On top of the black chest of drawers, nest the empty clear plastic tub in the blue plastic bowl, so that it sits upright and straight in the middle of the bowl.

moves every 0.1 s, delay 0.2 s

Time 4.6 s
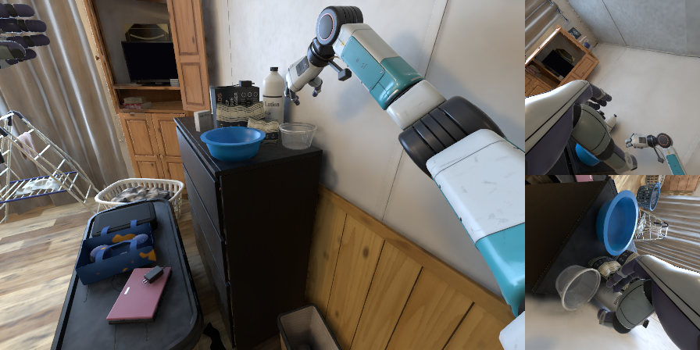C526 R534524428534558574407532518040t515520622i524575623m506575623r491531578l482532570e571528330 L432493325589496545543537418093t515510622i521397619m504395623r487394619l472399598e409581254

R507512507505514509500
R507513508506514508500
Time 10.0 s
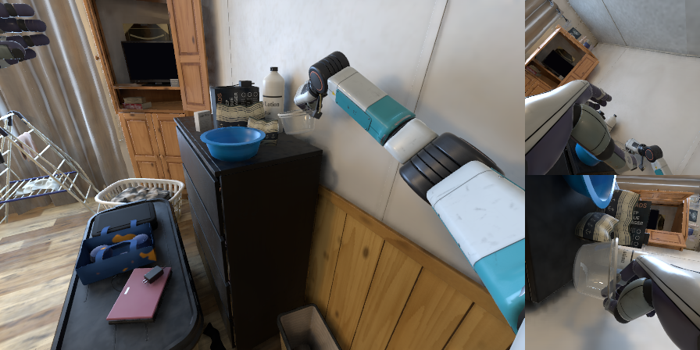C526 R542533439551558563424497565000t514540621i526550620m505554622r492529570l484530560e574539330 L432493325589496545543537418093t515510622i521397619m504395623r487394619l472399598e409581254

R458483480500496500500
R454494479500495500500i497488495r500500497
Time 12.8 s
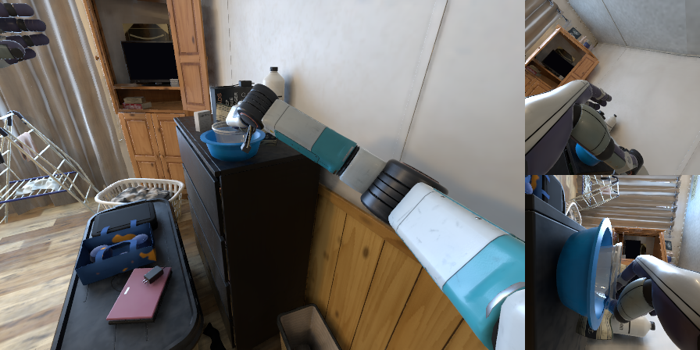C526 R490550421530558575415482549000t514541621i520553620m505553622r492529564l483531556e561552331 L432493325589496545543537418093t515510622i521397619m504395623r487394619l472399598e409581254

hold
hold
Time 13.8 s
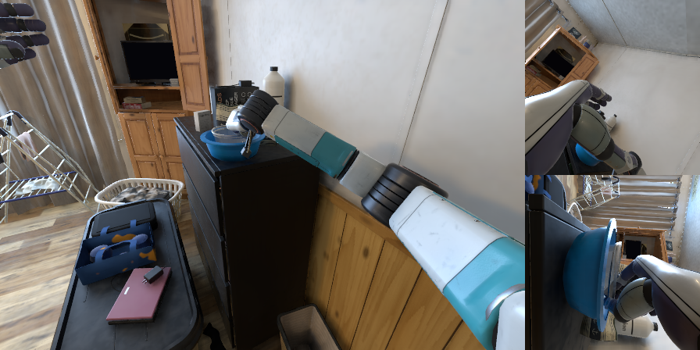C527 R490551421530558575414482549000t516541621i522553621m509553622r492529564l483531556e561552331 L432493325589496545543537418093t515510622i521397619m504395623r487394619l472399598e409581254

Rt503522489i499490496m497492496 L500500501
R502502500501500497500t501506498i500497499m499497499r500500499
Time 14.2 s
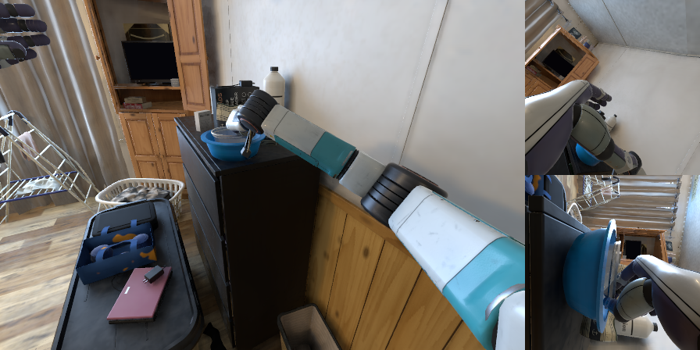C526 R490551421530558575415482549000t515541621i522553621m509554622r492529564l483531556e561552331 L432493325589496545543537418093t515510622i521397619m504395623r487394619l472399598e409581254

R500502499t500500499i499501500m500501499r500500499
R500499499t500500499m500501500r500501499
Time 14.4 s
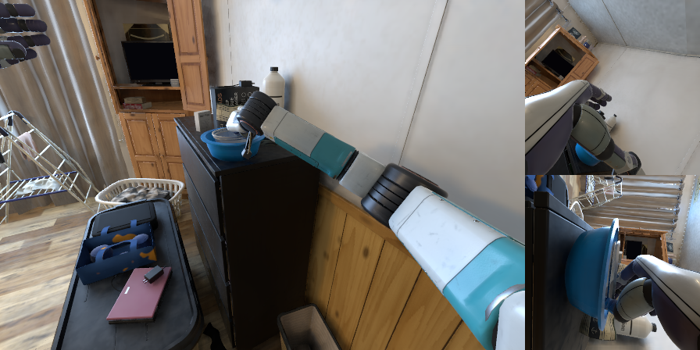C526 R490552421533556576414484548000t516540622i523554621m509555623r492529565l484531557e561553331 L432493325589496545543537418093t515510622i521397619m504395623r487394619l472399598e409581254

R500497499t500497499i500503501m500503500
R500494499t500492500i500510501m500508500r500500503l500500502
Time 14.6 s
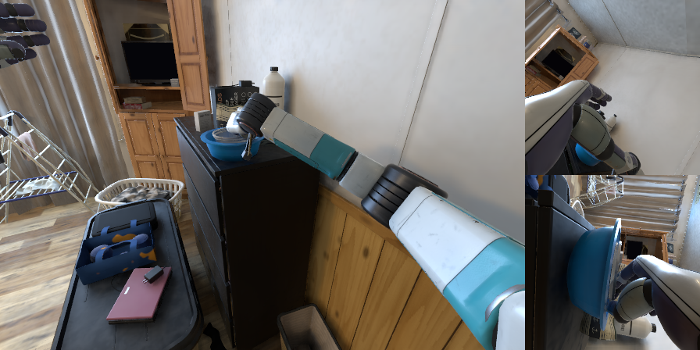C526 R490552421533556576414485548002t515539621i522555621m509555622r492528565l484531557e561553331 L432493325589496545543537418093t515510622i521397619m504395623r487394619l472399598e409581254

R501491499t500489501i501513502m499511501r499501507l499500508
R502486498t500488501m499512501r499501505l499500507
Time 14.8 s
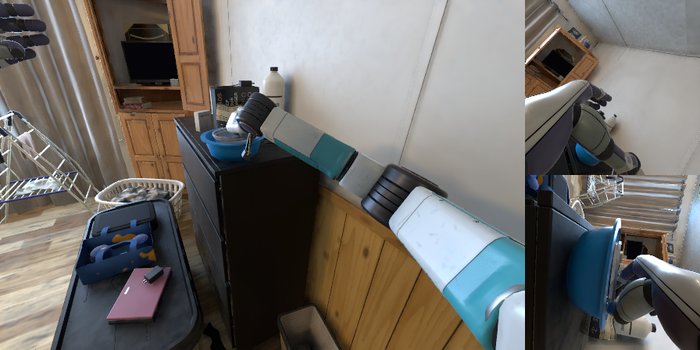C526 R490552421533556576414485548003t515538621i522555621m509556622r493529565l484531557e561553331 L432493325589496545543537418093t515510622i521397619m504395623r487394619l472399598e409581254

R502481497t500489501i501514501m498512501r499501503l499501510
R503474495t500489500i501514500m498512500r500501503l500501506
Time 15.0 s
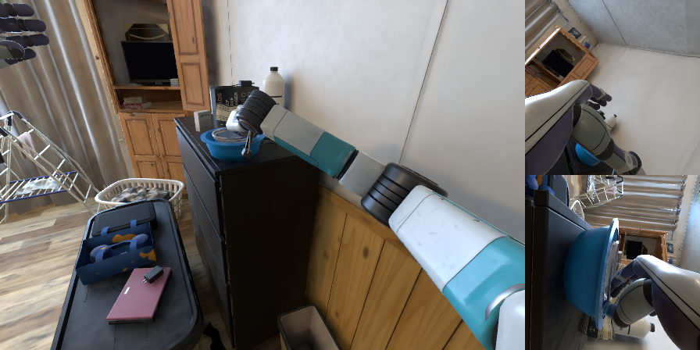C526 R490550421533556576414485548015t515532621i522563622m509563622r492529568l483531559e561552331 L432493325589496545543537418093t515510622i521397619m504395623r487394619l472399598e409581254

R503469492t500488500i501515500m498512500r500501503l500501506e502484502
R505464485t500488500i500513500m499511500r500501503
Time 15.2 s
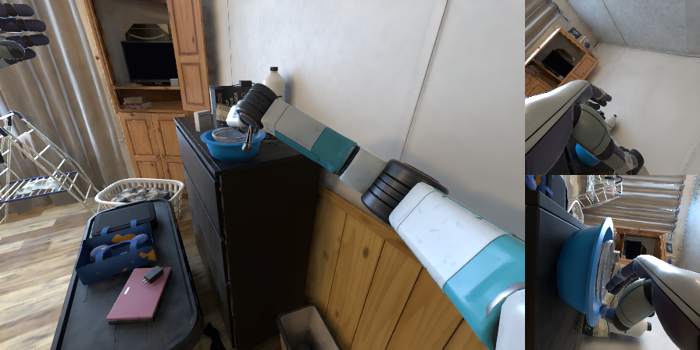C526 R491546420533556576414485548029t515525622i523569623m508570623r492530571l482531564e560550332 L432493325589496545543537418093t515510622i521397619m504395623r487394619l472399598e409581254

R507463478t500487500i500509500m500511500r499501503
R509466472t500488500i500511499m500511500l500501502
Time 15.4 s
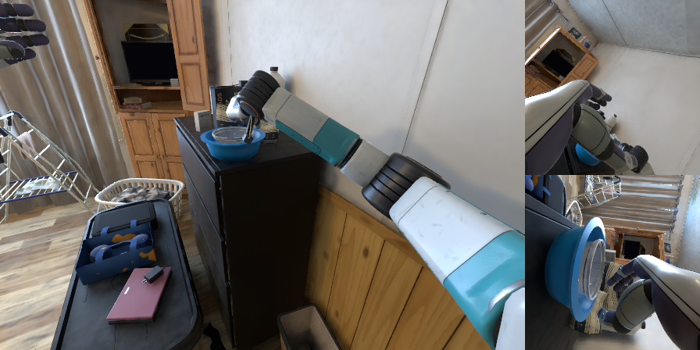C526 R491540419533556576414485548044t515519622i524579623m507577623r492530574l482531567e561547332 L432493325589496545543537418093t515510622i521397619m504395623r487394619l472399598e409581254

R510471468t500488500i500511498m500512500r500500502
R511477466t500489500i500512497m500512500r500500501
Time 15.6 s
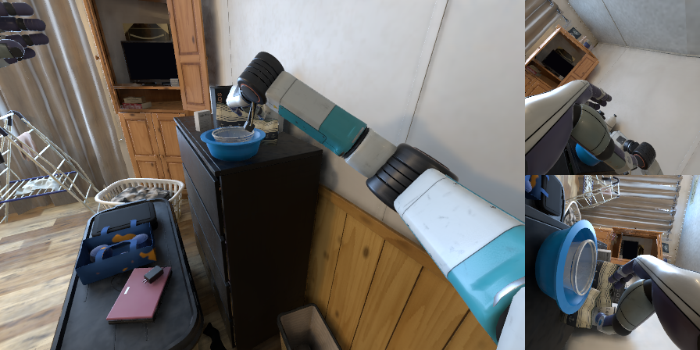C526 R493531414533555577414485548059t515511622i524587623m506584623r492531576l482532569e562544332 L432492325589496545543537418093t515510622i521397619m504395623r487394619l472399598e409581254

R510483468t500489500i500511497m500512500e514492497
R508489475t500489500m500510500
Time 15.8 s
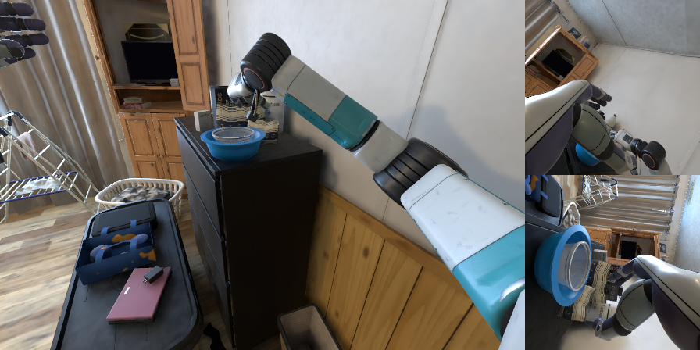C526 R495525407533555577414484548073t515504622i524593622m506591623r491531577l481532570e565542332 L432492325589496545543537418093t515510622i521397619m504395623r487394619l472399598e409581254

R506493482
R503497491t500496500
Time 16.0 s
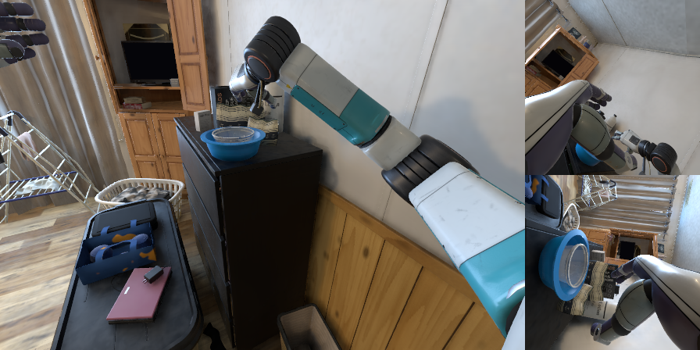C526 R497521400533555577414484548087t515497622i524600620m506598623r491531578l481532570e568540331 L432492325589496545543537418093t515510622i521397619m504395623r487394619l472399598e409581254

hold
hold
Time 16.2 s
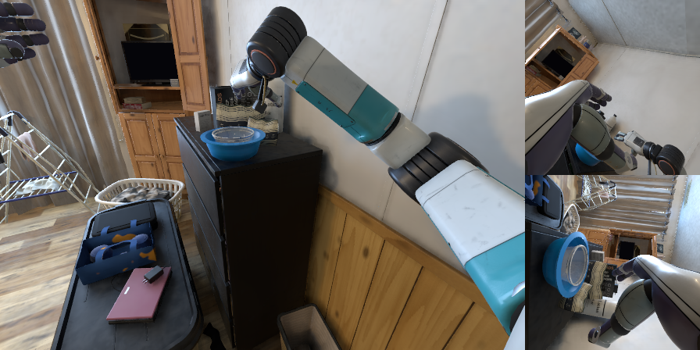C526 R499520396533555577414484548093t515491622i524603619m506604623r491531578l481532570e570540331 L432493325589496545543537418093t515510622i521397619m504395623r487394619l472399598e409581254

hold
hold
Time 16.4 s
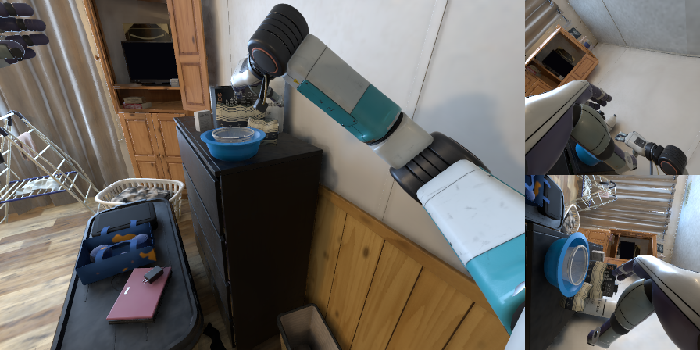C526 R499520396533556576414485548093t515490622i524604619m506605623r491531578l481532570e570539331 L432493325589496545543537418093t515510622i521397619m504395623r487394619l472399598e409581254

hold
hold
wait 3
